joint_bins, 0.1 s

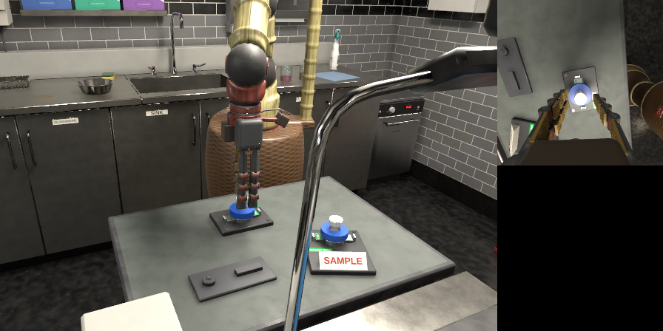R joints 6 9 38 80 -1 52 70, 614 -66 79, 0 -1 -100, -97 -24 0, 56. Torso joints 207. Base. Camera 1378 -98 486, -91 5 -41, 4 100 3

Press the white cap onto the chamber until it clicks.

128 125 127 129 129 129 127 108 128 128 128 128
